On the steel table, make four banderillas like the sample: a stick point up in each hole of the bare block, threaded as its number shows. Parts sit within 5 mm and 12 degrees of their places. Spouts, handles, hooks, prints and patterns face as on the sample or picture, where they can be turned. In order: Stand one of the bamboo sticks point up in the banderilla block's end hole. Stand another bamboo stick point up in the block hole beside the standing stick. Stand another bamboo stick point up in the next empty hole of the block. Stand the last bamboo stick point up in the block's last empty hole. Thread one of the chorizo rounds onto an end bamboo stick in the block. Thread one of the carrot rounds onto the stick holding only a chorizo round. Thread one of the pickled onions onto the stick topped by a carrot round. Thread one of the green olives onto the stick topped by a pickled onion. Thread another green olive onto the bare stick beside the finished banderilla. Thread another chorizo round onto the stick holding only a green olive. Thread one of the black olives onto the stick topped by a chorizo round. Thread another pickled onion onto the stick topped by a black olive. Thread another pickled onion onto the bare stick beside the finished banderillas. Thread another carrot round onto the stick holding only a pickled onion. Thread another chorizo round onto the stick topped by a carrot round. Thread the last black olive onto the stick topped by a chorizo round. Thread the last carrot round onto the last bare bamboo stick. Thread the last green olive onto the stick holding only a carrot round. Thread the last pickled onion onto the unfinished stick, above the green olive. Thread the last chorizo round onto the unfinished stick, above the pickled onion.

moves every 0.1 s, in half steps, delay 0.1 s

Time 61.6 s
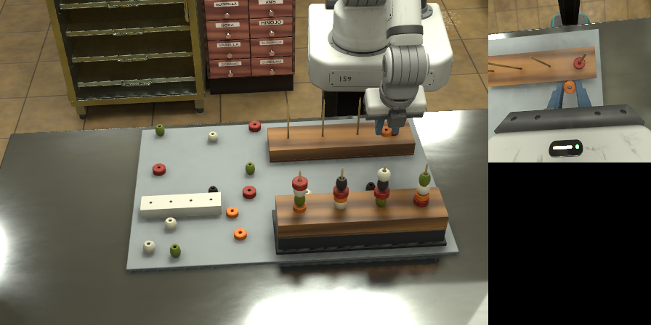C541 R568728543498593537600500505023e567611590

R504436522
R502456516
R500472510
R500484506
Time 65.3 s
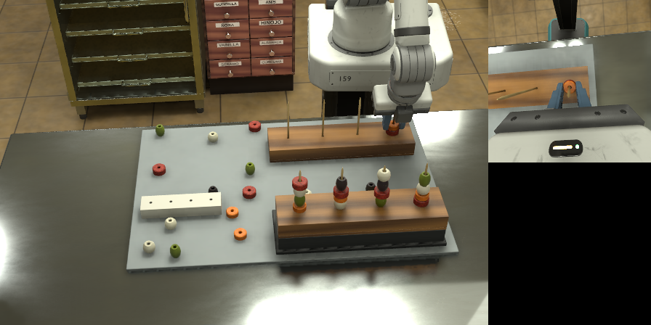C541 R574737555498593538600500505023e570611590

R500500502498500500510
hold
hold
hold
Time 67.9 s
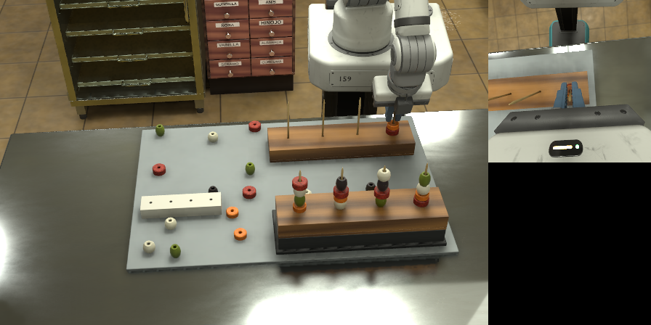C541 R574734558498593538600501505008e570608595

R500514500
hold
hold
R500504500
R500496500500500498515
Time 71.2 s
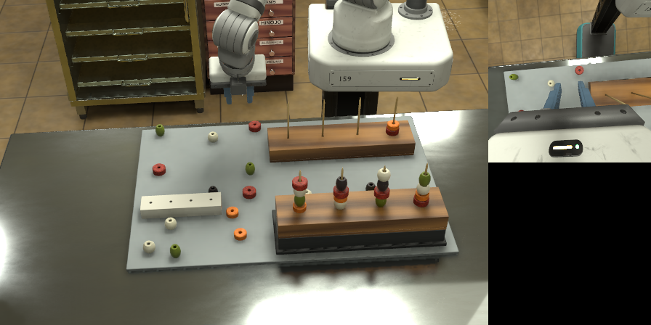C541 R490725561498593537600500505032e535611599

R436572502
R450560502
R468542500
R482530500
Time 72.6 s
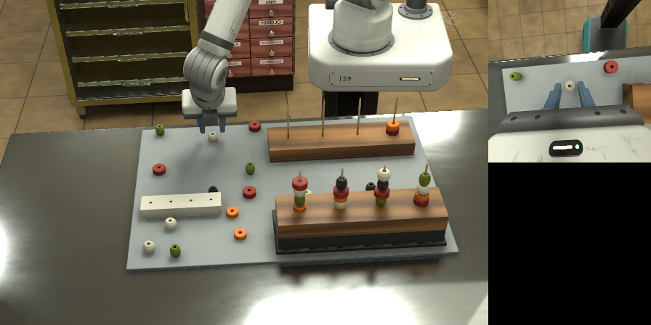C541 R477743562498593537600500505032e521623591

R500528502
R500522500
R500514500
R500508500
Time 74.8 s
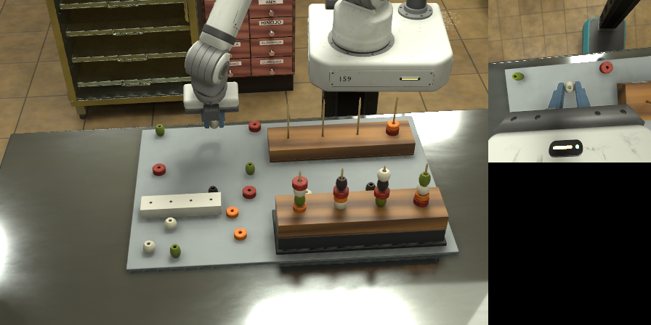C541 R479737561498593537600500505021e524620593

R582420490
R594434486
R602446484
R608458484
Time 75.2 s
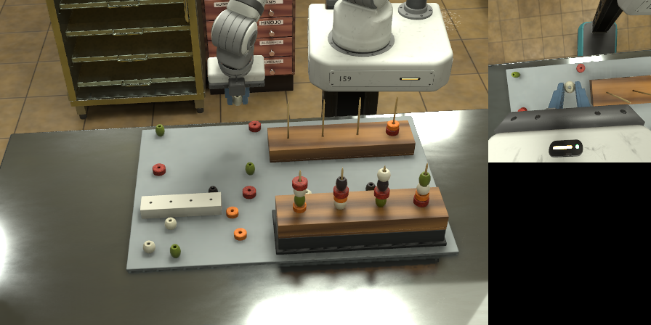C541 R494721559497593537600501505021e536611599

R612466484
R614474484
R616480484
R616488484
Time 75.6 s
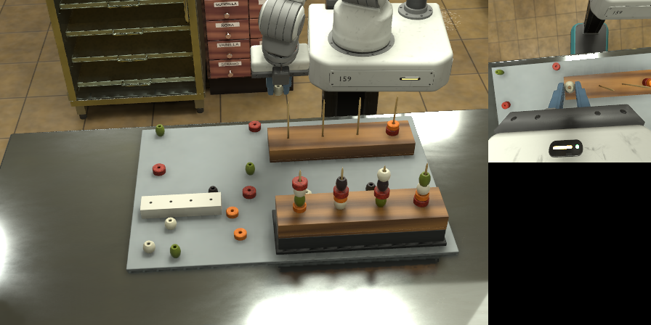C541 R516713556497593537600501505021e548606604

R616492484
R616496482500500498500
R616498482
R616504484
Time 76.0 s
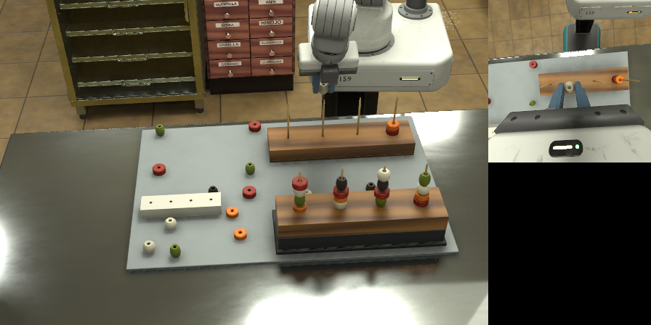C541 R539711553497593537600501505021e557604605

R610506484
R594508486
R574508488
R552506492
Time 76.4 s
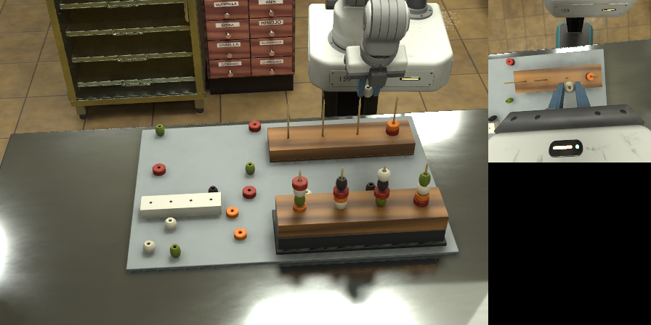C541 R560712550497593537600501505021e564604604

R534504494
R518502496
hold
hold
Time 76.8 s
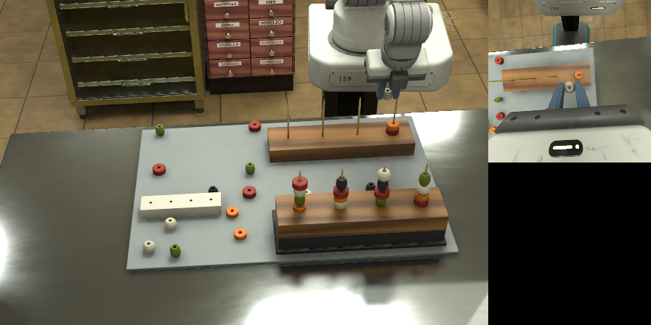C541 R568713549498593537600500505021e567605602

hold
hold
R508502506
R516502516
R524504526
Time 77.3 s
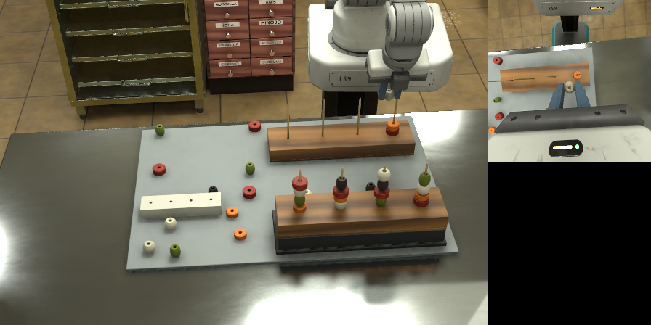C541 R569713549498593537600500505021e567605602

R528508530
R524510524
R516510516
R508512508
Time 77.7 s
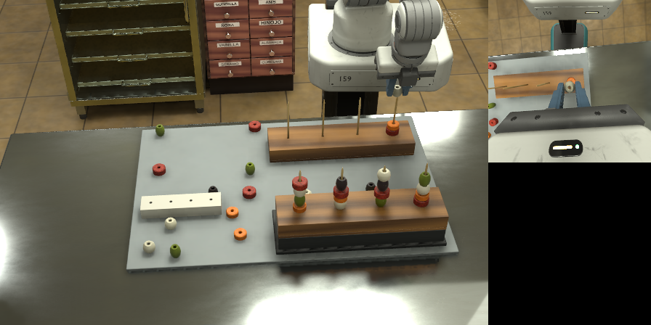C541 R574715554498593537600500505021e569603605

R502514504
R500516500
R500518500
R500522500
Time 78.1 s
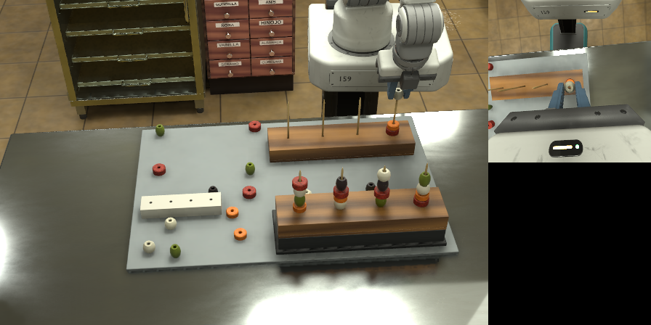C541 R574717555498593537600500505021e569604604

R500528502
R498538502
R496546502
R496550502
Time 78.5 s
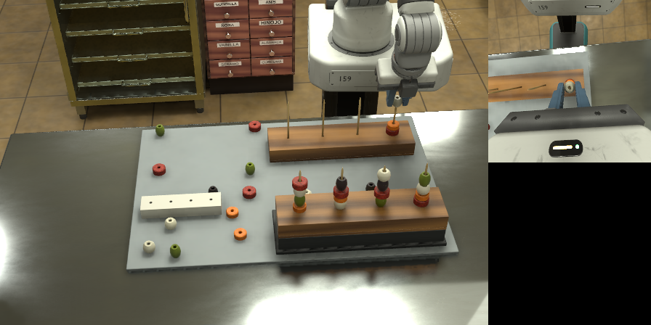C541 R574723555498593537600500505021e569605601

R498550502
R500546502
R500538502
R500528502
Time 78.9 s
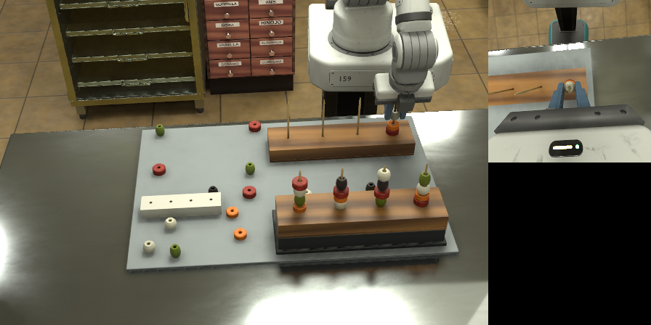C541 R574732555498593537600500505020e570608596

R500518500
R500510500
hold
hold
R498504500
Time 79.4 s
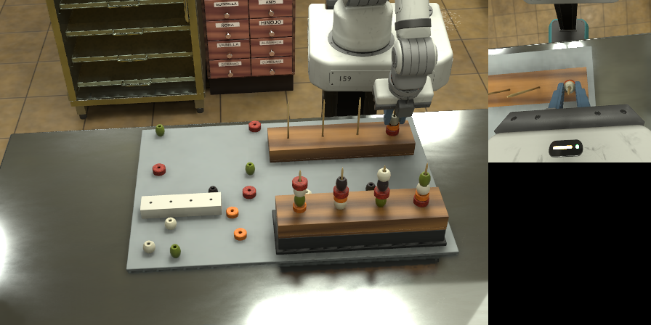C541 R574734555498593537600500505020e570609593

R498502500500500500511
hold
hold
R500500502
R502496502
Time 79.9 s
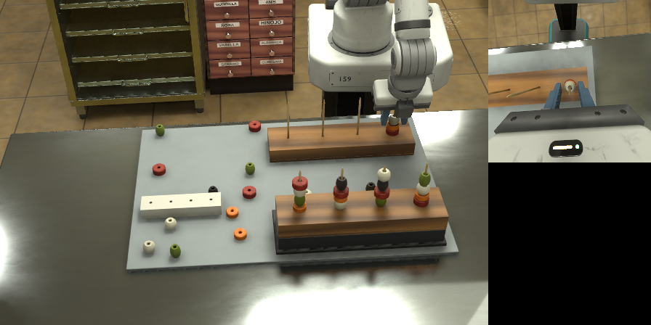C541 R574734555498593537600500505031e570609593

R500488500
R500476500
R498456500
R498436500
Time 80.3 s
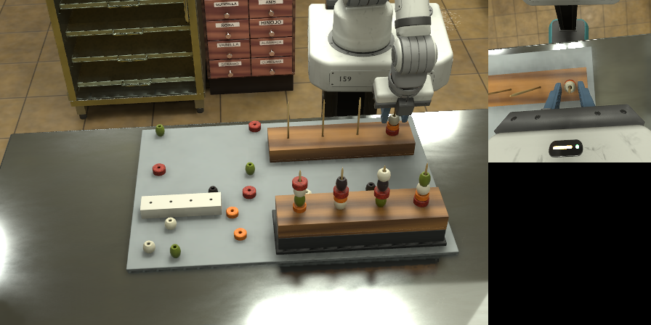C541 R574732555498593537600500505031e570608595

R496416500
R492400498
R484390494
R474388492
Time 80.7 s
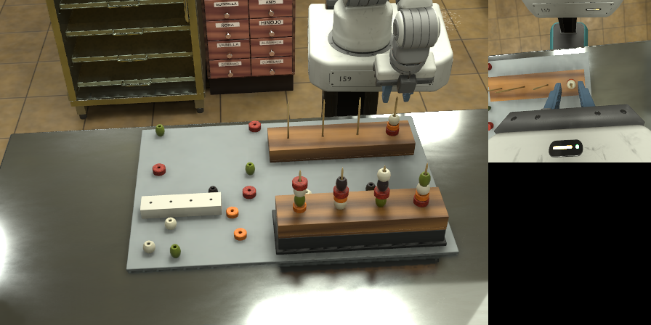C541 R573717555498593537600500505031e569603605

R458396488
R442406484
R420430478
R404458474
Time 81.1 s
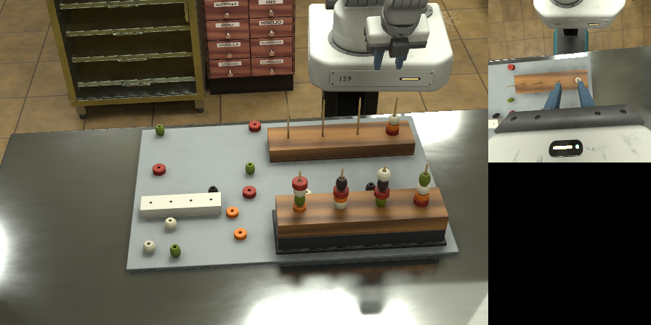C541 R566696553498593537600500505031e566600614

R394496470
R392522470
R396546470
R400558472
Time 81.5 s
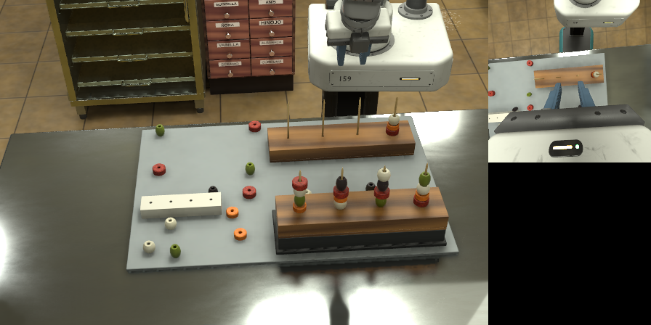C541 R546692547499593537600500505031e560602610

R406568474
R410572476
R414578476
R418582476
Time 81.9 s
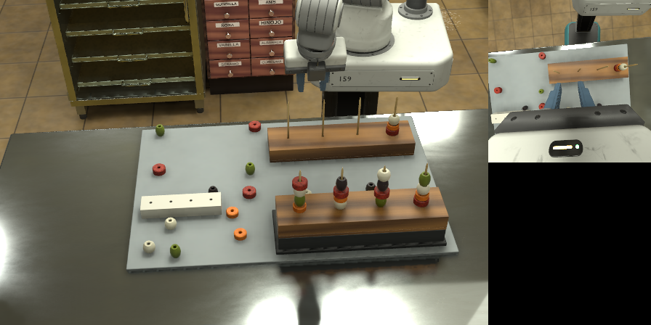C541 R527704542499593538600500505031e552607599

R420584478
R424584478
R428586480
R434584482
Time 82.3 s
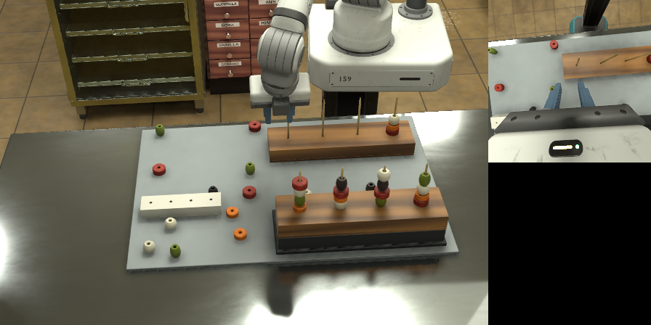C541 R511721538499593538600500505031e542616587

R446574484
R458560488
R474542494
R484528496
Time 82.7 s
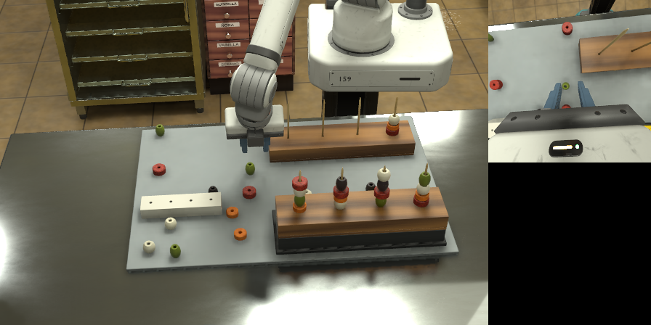C541 R500736534498593538600500505031e534626579

R494514498
R498506500
hold
hold
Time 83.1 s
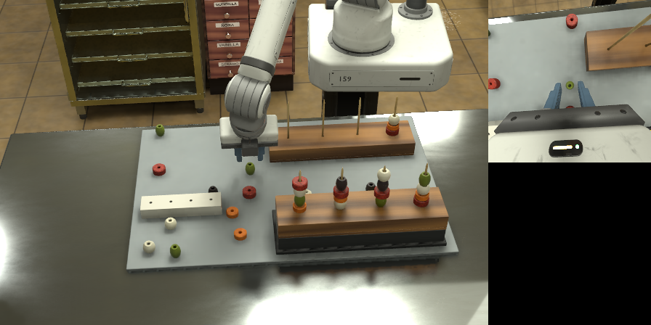C541 R497740534498593537600500505031e532628577

hold
R500508500
R500516500
R500528502
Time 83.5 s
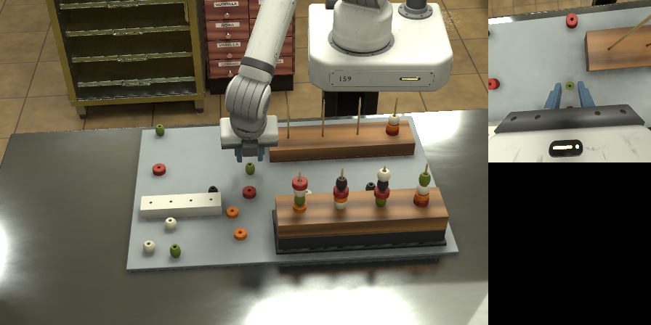C541 R497741534498593537600500505031e532629577

R500532502
R500530502
R500524500
R500518500
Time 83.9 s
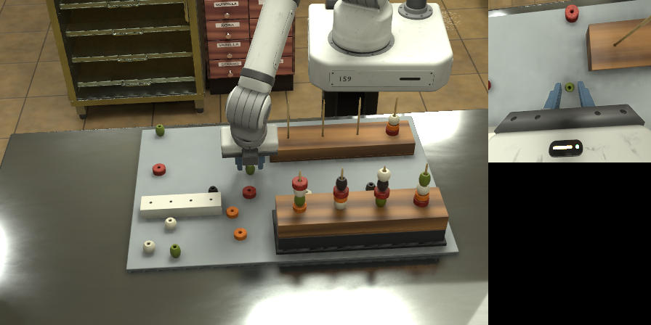C541 R497746534498593537600500505031e531631575

R500512500
hold
hold
R500500500500500500497
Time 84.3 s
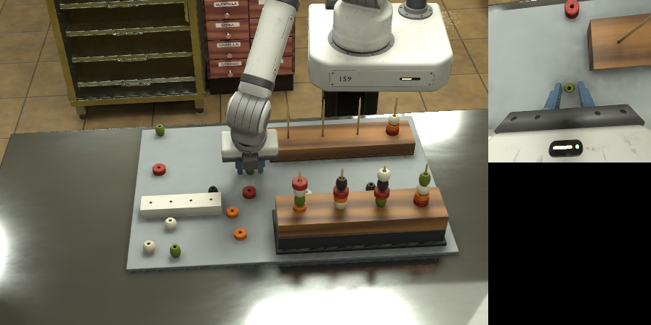C541 R497749534498593537600500505031e530633574

hold
R500500500500500500497
hold
R500498500500500500497
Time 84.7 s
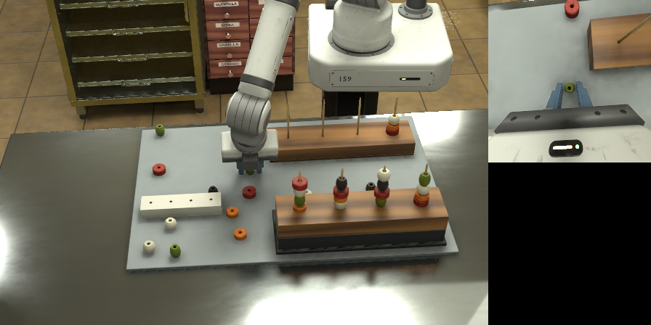C541 R497749534498593537600500505026e530633574

hold
R500500500500500500497
hold
R500500502500500500497
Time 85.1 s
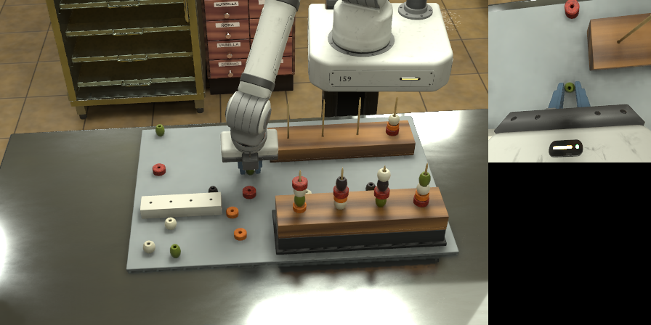C541 R497748534498593537600500505020e530633574

hold
R500498500
R502490500
R506480502
R522470506
R542462510
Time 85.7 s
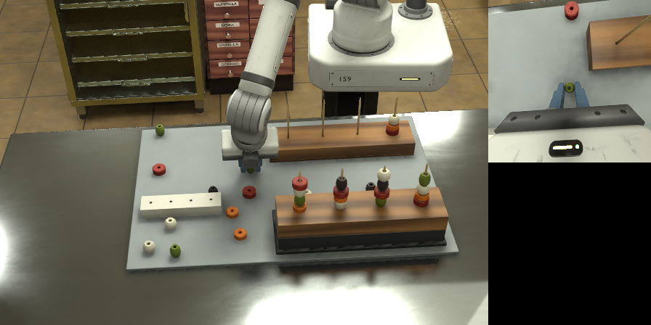C541 R498747534498593537600500505019e531632575

R564456512
R580452516
R588452520
R594452522
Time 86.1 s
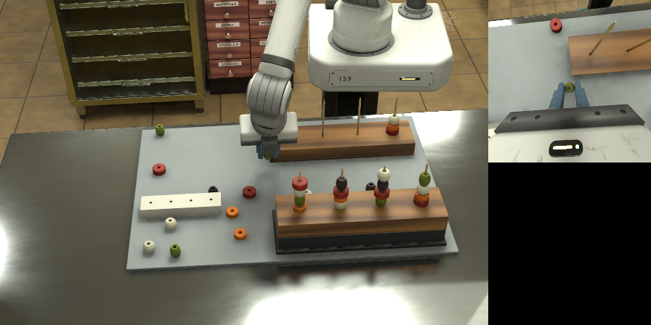C541 R509739536498593537600500505019e538624579

R596454522
R596454520
R596456520
R596456520
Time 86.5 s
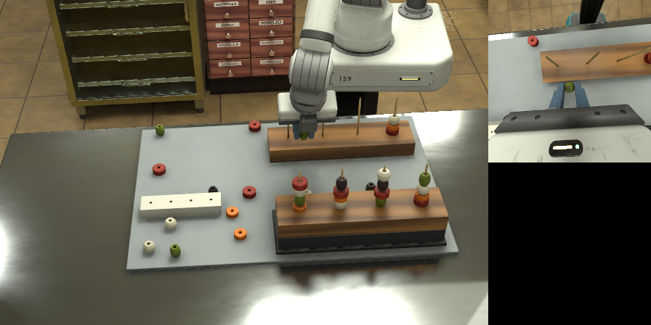C541 R528729541498593537600501505019e549615587

R596458522
R596458522
R594460520
R590462518
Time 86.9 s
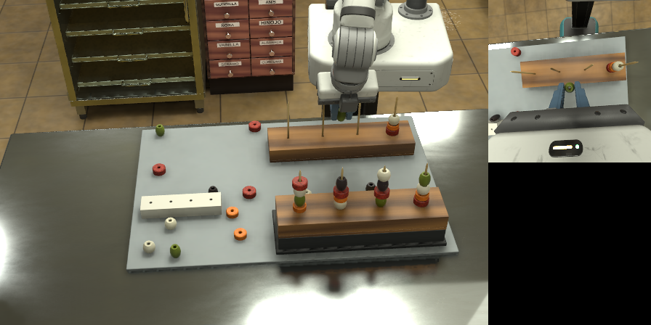C541 R547721545497593537600501505019e559609595

R576468516
R562472514
R544480510
R530488506
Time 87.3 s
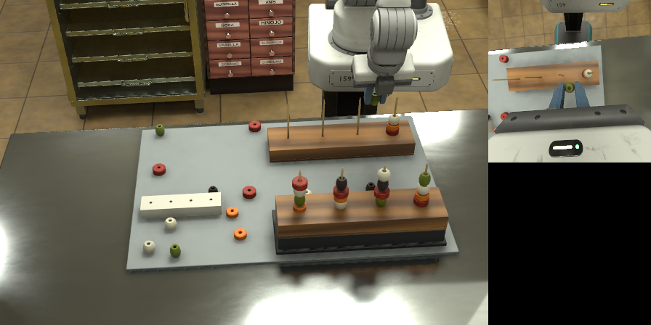C541 R563714548498593537600501505019e565605601

R514496502
R504498500
hold
hold
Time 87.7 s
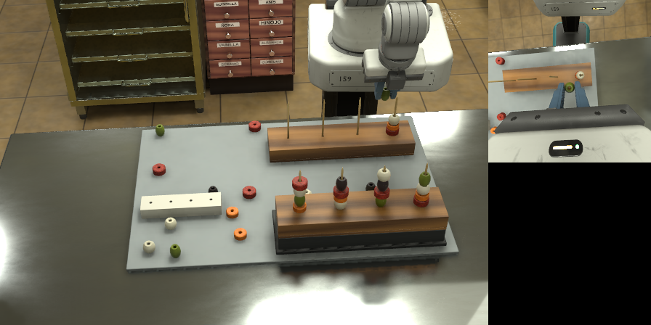C541 R567713549498593537600500505019e566604602

hold
R508500506
R518502516
R532506526
R536508528
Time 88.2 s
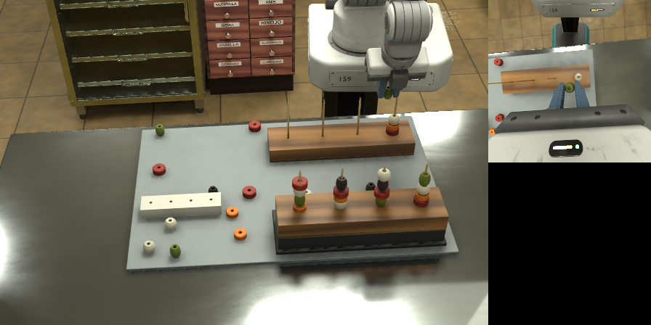C541 R569713551498593537600500505019e567604603

R530510524
R520510516
R508510508
R502512502
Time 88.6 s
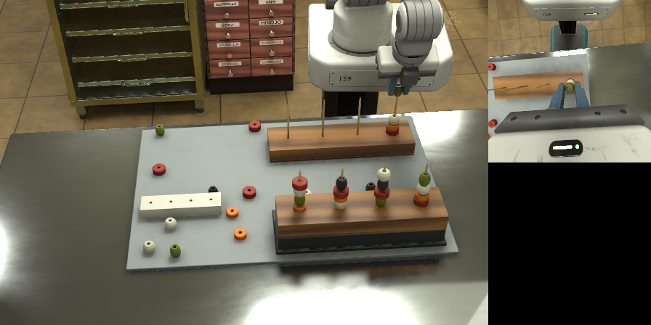C541 R574715555498593537600500505019e569603606

R500516500
R500518500
R500522500
R498526502
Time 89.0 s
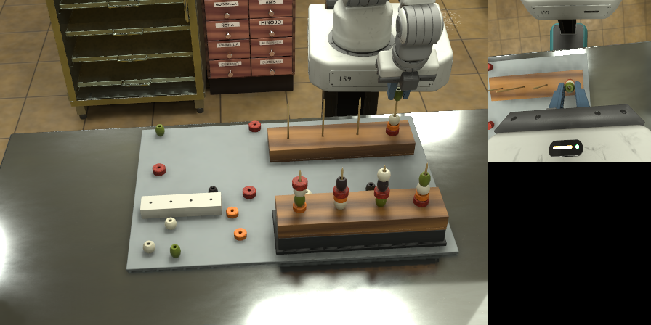C541 R574718555498593537600500505019e569604604

R498536502
R496542502
R498542502
R498534502
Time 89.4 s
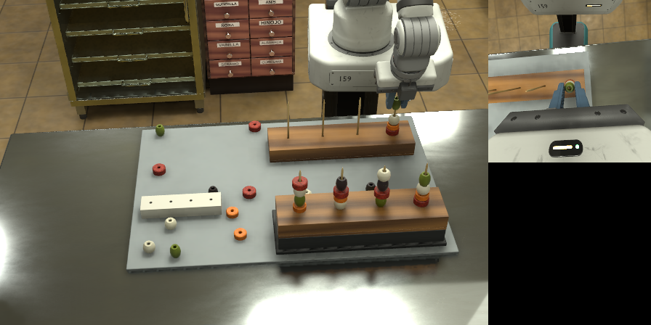C541 R574725555498593538600500505019e569606600

R500524500
R500516502
R500510500
hold
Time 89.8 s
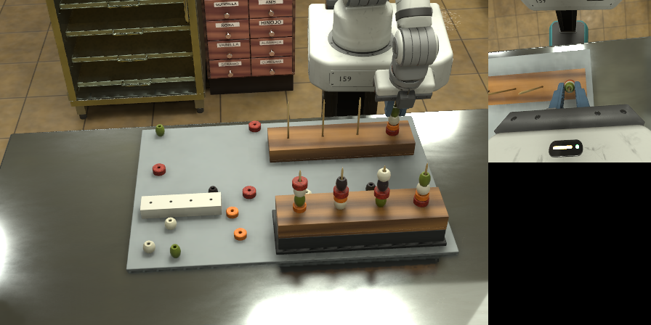C541 R574729555498593538600500505019e569607597

hold
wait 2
R500500500498500500510
hold
hold
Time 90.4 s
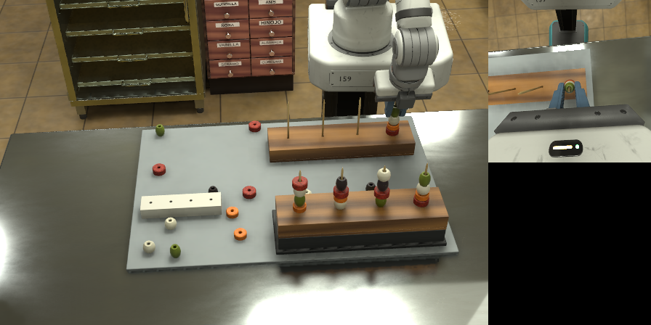C541 R574729555498593537600500505019e570607597

hold
R498498502
R498488502
R500474500
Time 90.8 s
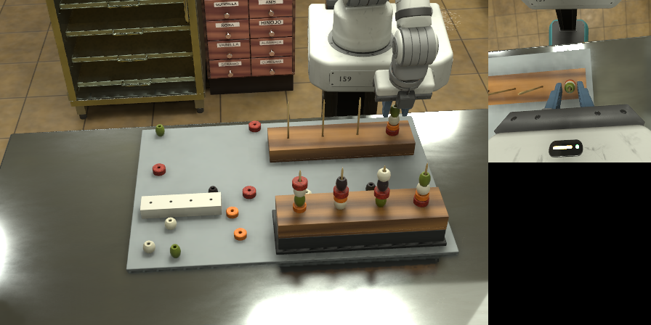C541 R574729555498593537600500505029e569607597

R500454500
R496436500
R484414502
R472402502
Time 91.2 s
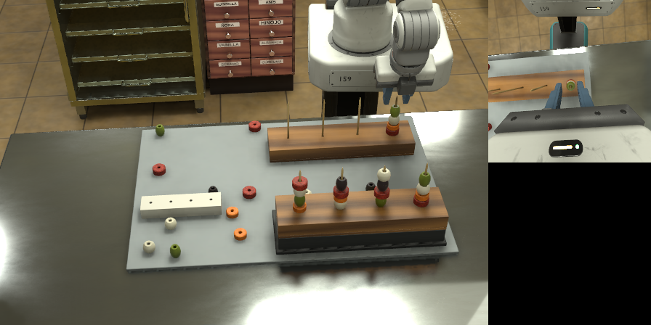C541 R573719555498593537600500505029e569604603

R450400506
R430410508
R408430510502500500500
R394450510
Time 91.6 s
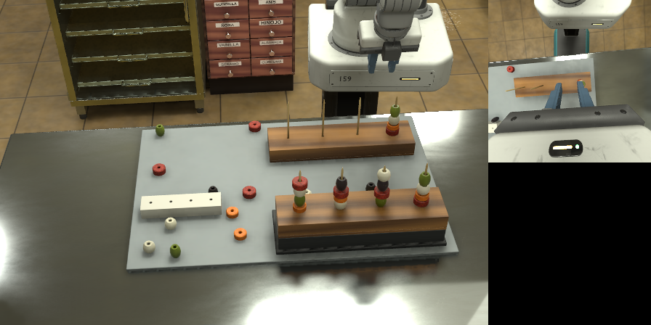C541 R562700557498593536600500505029e566600615

R386474510
R382490510
R380508512
R380518512
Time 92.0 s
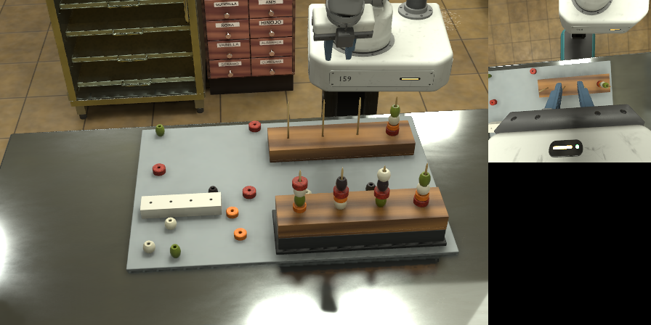C541 R540695559499593537600499505029e561599618

R382526512
R384532510
R384538510
R384544510
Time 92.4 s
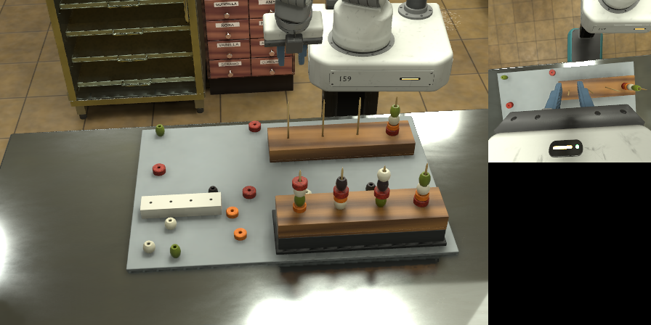C541 R517700561499593537600499505029e553601614

R386548510
R388550510
R390552510
R390556510
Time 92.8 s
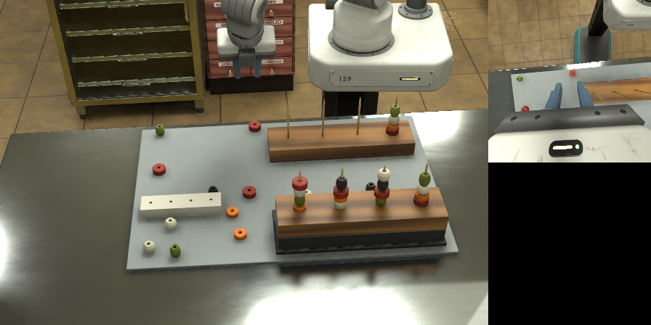C541 R494709563499593537600499505029e542606607

R392560510
R394562510
R396562508
R396564508
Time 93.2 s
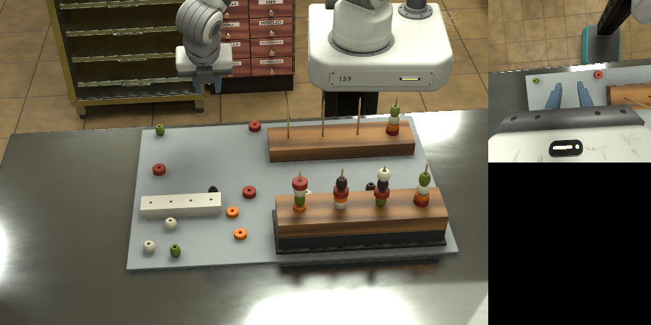C541 R473720565499593537600499505029e528613601

R400566508
R406566508
R422560506
R440552504
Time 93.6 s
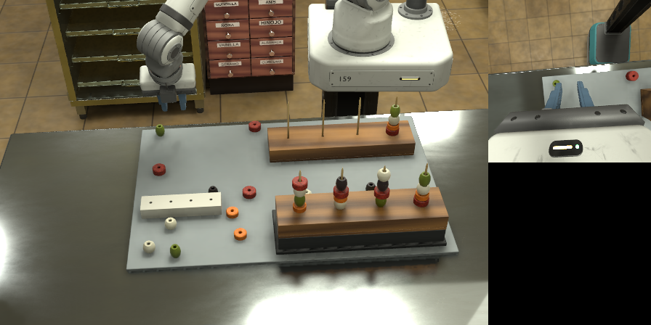C541 R454732567499593537600499505029e514624597

R460538504
R476526502
R488514502
hold
